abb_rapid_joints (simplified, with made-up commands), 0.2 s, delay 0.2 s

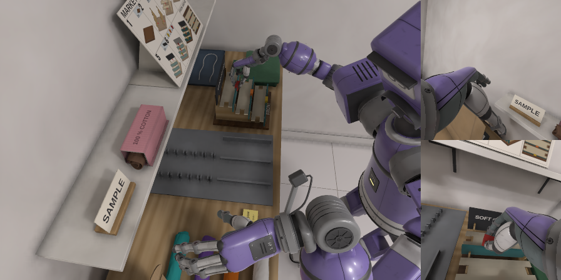R joints -5 52 50 99 65 -69 17, 375 -571 210, 22 24 -95, 84 -53 6, 8, tips 15 35 124, 24 57 125, 7 58 125, -10 42 56. L joints 74 34 -13 126 24 -96 82, 551 206 518, 70 -46 -55, -68 -66 -31, 96, tips 15 12 123, 21 -106 124, 4 -106 125, -13 -107 122. Torso joints 486. Base. Camera 525 405 1026, -1 -63 -77, -100 7 -5
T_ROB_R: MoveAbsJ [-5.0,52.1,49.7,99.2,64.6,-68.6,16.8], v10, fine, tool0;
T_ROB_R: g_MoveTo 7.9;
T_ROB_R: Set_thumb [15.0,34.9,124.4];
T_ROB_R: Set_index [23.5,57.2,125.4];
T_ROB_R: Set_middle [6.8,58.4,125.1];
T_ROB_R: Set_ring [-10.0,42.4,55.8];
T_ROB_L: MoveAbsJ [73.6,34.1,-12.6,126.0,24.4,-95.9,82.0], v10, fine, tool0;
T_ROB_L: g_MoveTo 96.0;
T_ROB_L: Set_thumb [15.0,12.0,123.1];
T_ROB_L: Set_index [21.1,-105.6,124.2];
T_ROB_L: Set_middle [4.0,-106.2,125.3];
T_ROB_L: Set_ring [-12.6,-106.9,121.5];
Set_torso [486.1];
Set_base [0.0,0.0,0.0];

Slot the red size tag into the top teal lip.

T_ROB_R: MoveAbsJ [1.5,59.1,44.8,74.2,81.7,-68.9,-14.2], v500, fine, tool0;
T_ROB_R: g_MoveTo 0.0;
T_ROB_R: Set_thumb [17.2,52.3,118.0];
T_ROB_R: Set_index [21.8,47.9,122.4];
T_ROB_R: Set_middle [6.2,51.2,122.0];
T_ROB_R: Set_ring [-9.9,42.0,56.5];
T_ROB_L: MoveAbsJ [73.6,34.1,-12.6,126.1,24.4,-95.9,82.0], v10, fine, tool0;
Set_base [-0.1,-0.1,0.0];
